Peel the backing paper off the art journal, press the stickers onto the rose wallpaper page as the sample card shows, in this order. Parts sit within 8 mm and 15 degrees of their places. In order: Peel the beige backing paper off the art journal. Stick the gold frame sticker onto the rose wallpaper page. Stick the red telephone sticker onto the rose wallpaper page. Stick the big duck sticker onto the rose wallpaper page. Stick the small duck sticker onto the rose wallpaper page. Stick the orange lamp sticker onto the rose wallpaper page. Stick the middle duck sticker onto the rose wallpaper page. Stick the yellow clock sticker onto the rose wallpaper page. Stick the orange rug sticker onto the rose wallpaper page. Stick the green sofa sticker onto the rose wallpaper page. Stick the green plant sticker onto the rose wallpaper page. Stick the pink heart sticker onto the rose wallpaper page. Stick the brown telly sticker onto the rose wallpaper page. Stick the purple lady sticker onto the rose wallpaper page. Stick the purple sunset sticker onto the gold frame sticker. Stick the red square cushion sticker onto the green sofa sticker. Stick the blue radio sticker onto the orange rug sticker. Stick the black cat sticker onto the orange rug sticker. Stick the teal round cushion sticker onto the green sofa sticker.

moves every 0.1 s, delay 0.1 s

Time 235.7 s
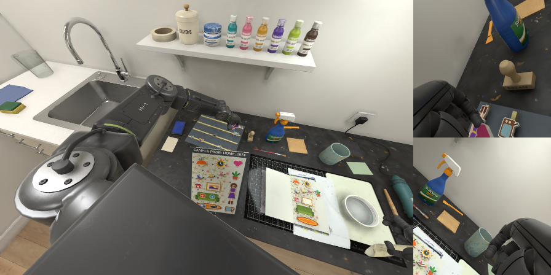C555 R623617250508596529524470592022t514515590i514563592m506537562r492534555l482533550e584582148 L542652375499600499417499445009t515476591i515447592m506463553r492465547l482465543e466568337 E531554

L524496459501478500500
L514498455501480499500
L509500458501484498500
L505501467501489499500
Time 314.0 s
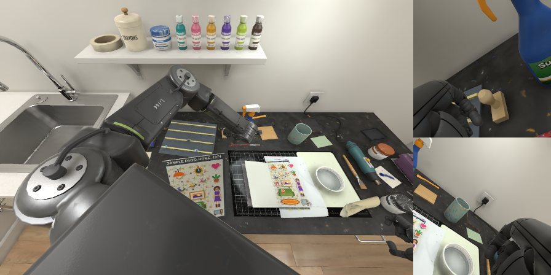C555 R623615250508596529524470592022t514515590i514563592m506537562r492534555l482533550e584582148 L533649354500600500532500405012t514478591i514443591m505464562r492466555l482467550e479560335 E531554

L488501498500503500500
L476503498500507500500
L465504497500510500500
L452506496500514500500
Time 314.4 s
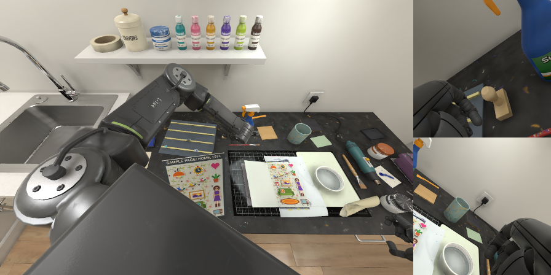C555 R623615251507595529524470592022t514515590i514563592m506537562r492534555l482533550e584582149 L529649354500600500528500404012t514478591i514443591m505464562r492466555l482467550e476560336 E531554

L442509494500517500500
L436511491500518500500e435502504
L433512489500518500500e423510498
L434513488500518500500e416517490
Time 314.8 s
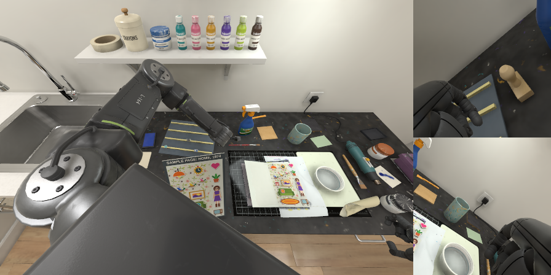C555 R623615251507595529524470592022t514515590i514563592m506537562r492534555l482533550e584582149 L509653352500600500508500400012t514478591i514443591m505464562r492466555l482467550e454559339 E531554

L437513488500517500500e415520482
L445511489500514499500e426517478
L453509491500512500500e440512478
L465506493500509500500e456507481
